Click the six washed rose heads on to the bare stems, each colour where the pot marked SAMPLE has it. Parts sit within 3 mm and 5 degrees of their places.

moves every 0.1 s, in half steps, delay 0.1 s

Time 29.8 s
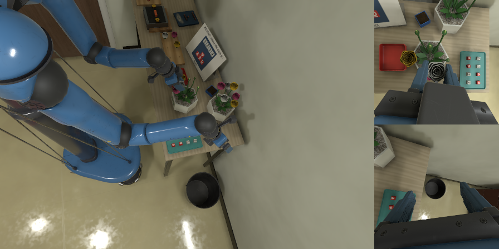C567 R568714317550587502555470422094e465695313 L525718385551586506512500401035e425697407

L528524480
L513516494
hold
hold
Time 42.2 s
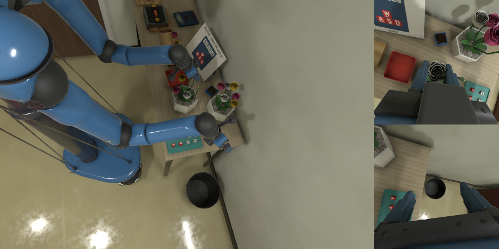C567 R568714317550587502555470422094e465695313 L541718404547585522542499409035e439692407

L500498500500500500510
L500500500
hold
hold
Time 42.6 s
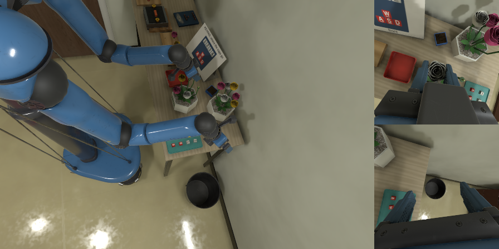C567 R568713317550586502555470422094e465695313 L541718404548585522542499409037e439692407

L499502502
hold
hold
hold
L493482495
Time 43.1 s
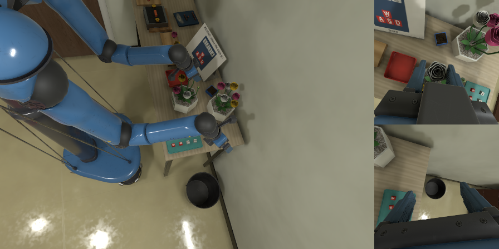C567 R568714317550587502555470422094e465695313 L541718404547585522542499409045e439692407

L485462495
L477452500
L471454511
L465468538
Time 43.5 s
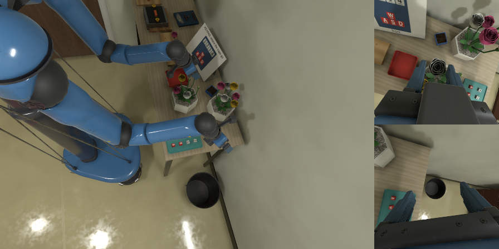C567 R568714317550587502555470422094e465695313 L538710404548585522542499409045e438693407

L463488567501502503507
L462508586499504502500
L464520593500504500500
L467526590501504498500
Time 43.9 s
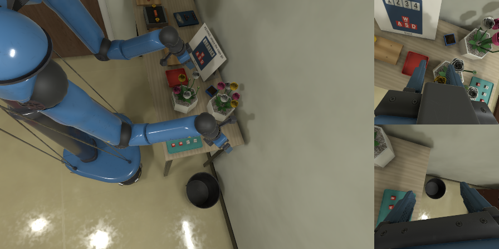C567 R568714317550587502555470422094e465695313 L530708417547586521541500409045e433695412

L471528585500506500500
L473532586502508501500
L474536589503508499500
L474536590501508498500
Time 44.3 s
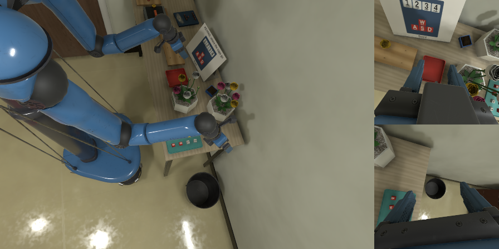C567 R568713317550587502555470422094e465695313 L523715439549585518535500406052e422698418

L473536592500508500500
L472538594502508501500
L472538594502508501500
L473538592501506498500
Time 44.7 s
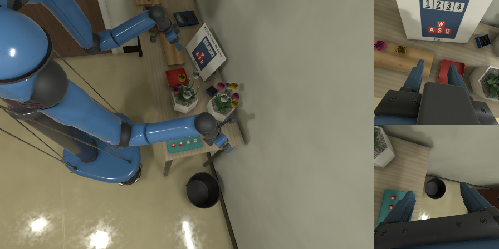C567 R568713317550587502555470422094e465695313 L517724460550585515529500404052e418699422

L473538592501506498500
L473540592502506501500
L476540591502504501500
L477542592501502498500
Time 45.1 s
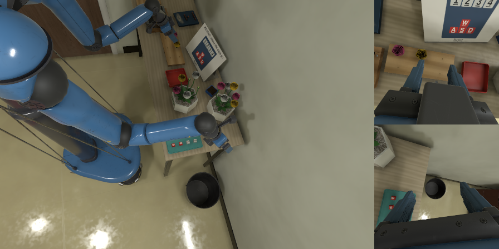C567 R568713317550587502555470422094e465695313 L512732478551585513524500403052e418698426

L477544592
L481544587500500500500
L487544578
L494540557
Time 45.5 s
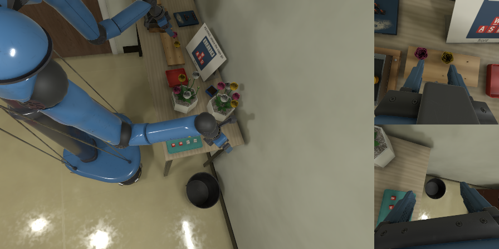C567 R568713317550587502555470422094e465695313 L508742499552585511523499403052e422696435

L500532534
L503516514
L501502503502500501500
hold
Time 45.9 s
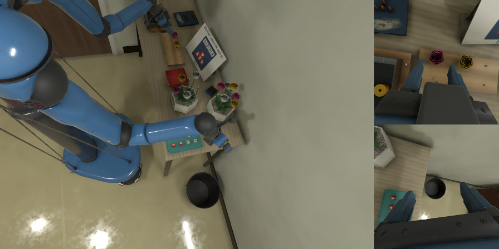C567 R568714317550587502555470422094e465695313 L508749508552585512523499403052e425694440

hold
L500500500
hold
L506508502
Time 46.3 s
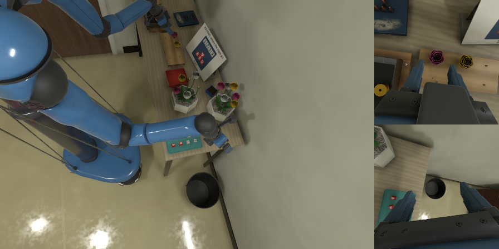C567 R568714317550587502555470422094e465695313 L507749508552585512523500403052e425694440

L514520503
L523534506
L530546506
L528544506
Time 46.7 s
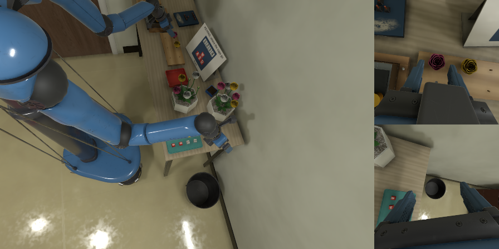C567 R568713317550587502555470422094e465695313 L511755509552585512523500403052e427692442

L519532505
L509518503500500500460
L504506501500500500460
L502500501500500500460
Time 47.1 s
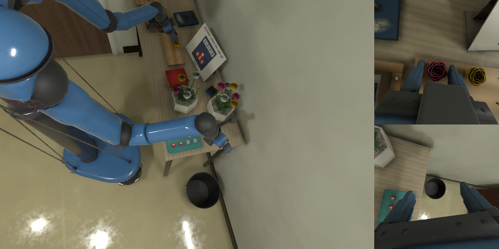C567 R568714317550587502555470422094e465695313 L515761510552585512523500403045e432689447

L500500500500500500460
L500500500500500500490
L500500500500500500490
L500500500500500500490
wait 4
L499480497
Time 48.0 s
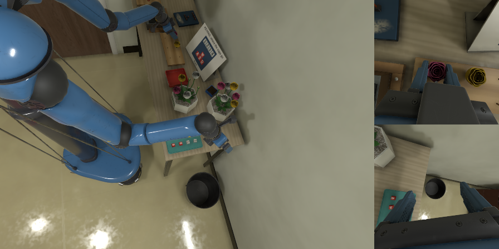C567 R568714317550587502555470422094e465695313 L515761510552585512523500403036e433689447

L500460494
L504442476
L510434455
L516434433
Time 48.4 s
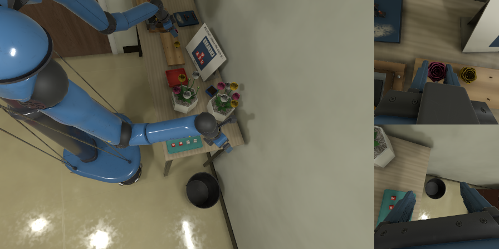C567 R568714317550587502555470422094e465695313 L516752506552585512523500403036e429692441

L519438418
L519444411
L520448409
L520450409
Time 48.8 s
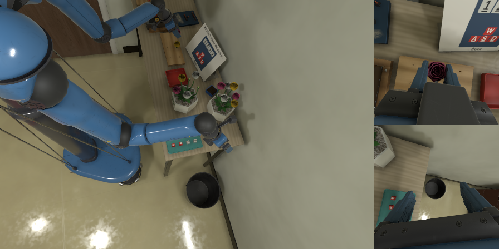C567 R568714317550587502555470422094e465695313 L520738488551585512523500403036e426696431

L521452408
L523452408
L521452408
L521452408
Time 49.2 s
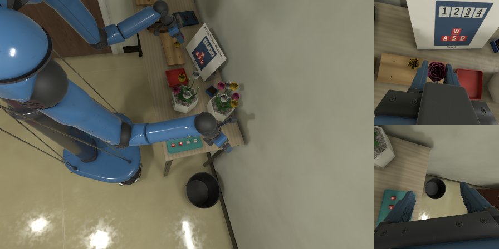C567 R568713317550587502555470422094e465695313 L524727467551585512523500403036e425697425

L523452408
L522450410500500500500
L522448410
L522450410
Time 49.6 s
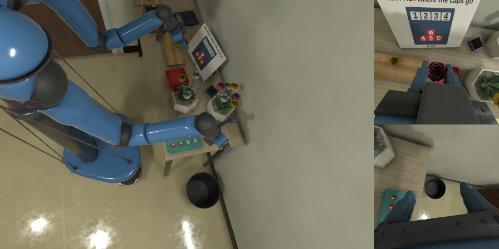C567 R568714317550587502555470422094e465695313 L529716447552585513523500403036e428697420

L523452408
L525454407
L525458407
L526468405
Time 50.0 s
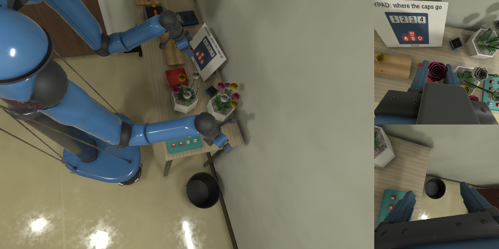C567 R568714317550587502555470422094e465695313 L534705426552585513523500403036e435694415

L527478401
L528492399
L527506401
L529522408498500499500
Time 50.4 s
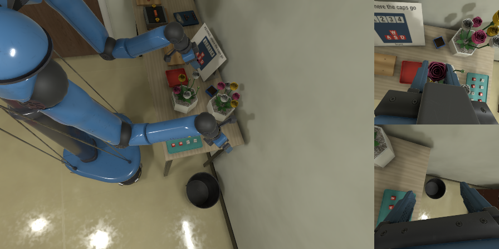C567 R568714317550587502555470422094e465695313 L540702404551585513523501403036e442691407

L527532420
L522536446
L514534473500500500500
L507520492
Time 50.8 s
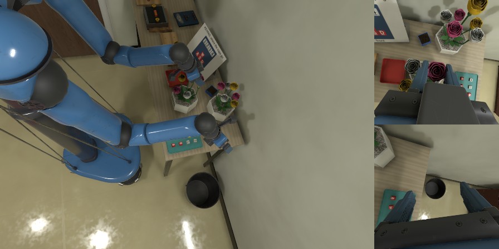C567 R568714317550587502555470422094e465695313 L545709389551585513524500403036e444689402

hold
hold
hold
L498504499
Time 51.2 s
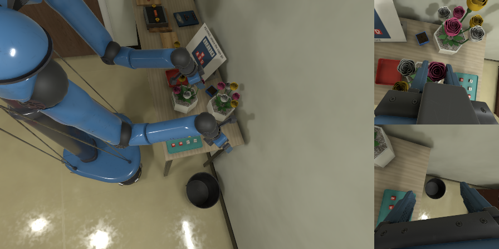C567 R568713317550587502555470422094e465695313 L546711388551585513524500403036e444689402

L498510499
L498516499
L500518500
L500518500
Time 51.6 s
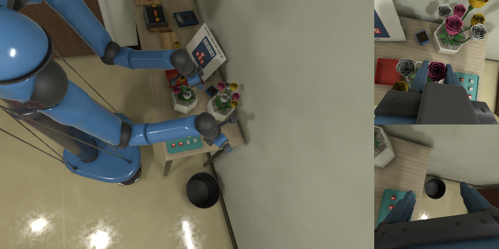C567 R568714317550587502555470422094e465695313 L546714388551585513524500403036e443690402

L500520500
L500520500
L500528500
L499530502
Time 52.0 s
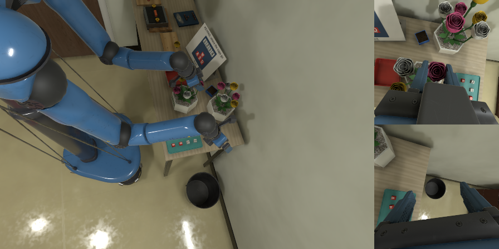C567 R568713317550586502555470422094e465695313 L546715388553584513524500403036e442690403

L500526500
L500516500
L500506500
L500500500
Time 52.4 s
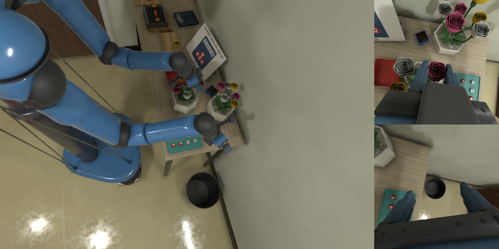C567 R568714317550586502555470422094e465695313 L546715388552584513524500403036e442690403

L500496500
L500494500
hold
hold
L500498500498500499510
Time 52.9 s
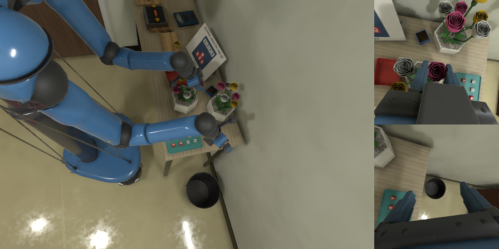C567 R568714317550587502555470422094e465695313 L546715388551585513524501403036e443690402

L500500500
hold
hold
L498502499
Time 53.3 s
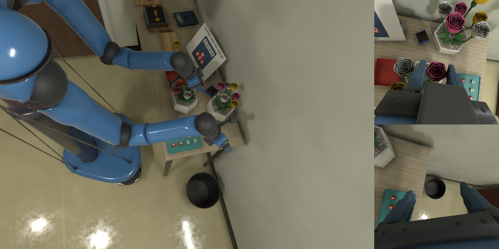C567 R568713317550587502555470422094e465695313 L546715388552585513524500403046e443690403

hold
hold
hold
L490480498
L482460498
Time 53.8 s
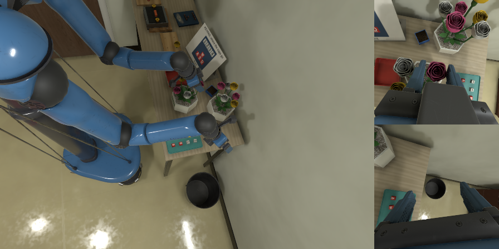C567 R568714317550587502555470422094e465695313 L546715388552585513524500403046e443690403

L474452508
L470452523
L466466554
L462486582500500500507
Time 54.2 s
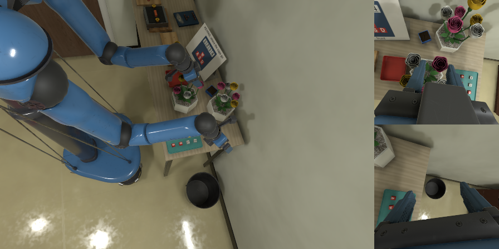C567 R568714317550587502555470422094e465695313 L540704392552585512524500403046e440692405

L462506599
L463520602499502502500
L467534599
L472544594
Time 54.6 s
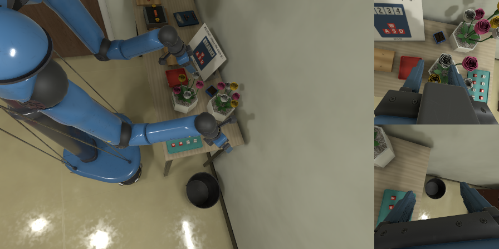C567 R568713317550587502555470422094e465695313 L531707413551585511522499403053e430696413

L471548592
L470548594502502501500
L470546595
L470546595
